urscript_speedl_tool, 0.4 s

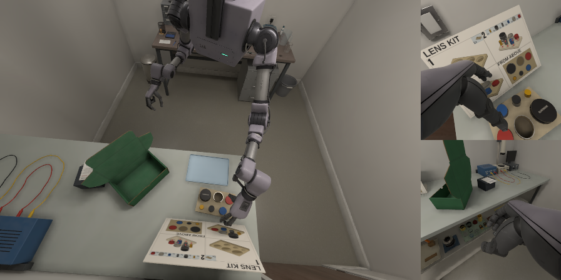R -292 780 706, 35 84 -41, -83 7 -56, 36, tips 15 21 124, 23 72 125, 5 73 125, -11 40 66, -27 38 59. L 133 773 96, -29 95 9, 31 0 95, 96, tips 15 12 123, 26 -105 124, 5 -106 125, -11 -40 66, -27 -37 60. Base. Camera 938, 6 86 51, 100 -7 0

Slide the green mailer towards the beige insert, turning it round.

speedl(in_tool([-0.001, -0.001, 0.000, 0.00, 0.00, 0.00]), a=5) # right
rq_move(160) # right
set_thumb([0.000, 0.000, 0.000]) # right
set_index([0.000, 0.000, 0.000]) # right
set_middle([0.000, 0.000, 0.000]) # right
set_ring([0.000, 0.000, 0.000]) # right
set_little([0.000, 0.000, 0.000]) # right
speedl(in_tool([0.000, 0.000, 0.000, 0.00, 0.00, 0.00]), a=5) # left
rq_move(0) # left
set_thumb([0.000, 0.000, 0.000]) # left
set_index([0.000, 0.000, 0.000]) # left
set_middle([0.000, 0.000, 0.000]) # left
set_ring([0.000, 0.000, 0.000]) # left
set_little([0.000, 0.000, 0.000]) # left
set_base([0.117, -0.199, -0.400])
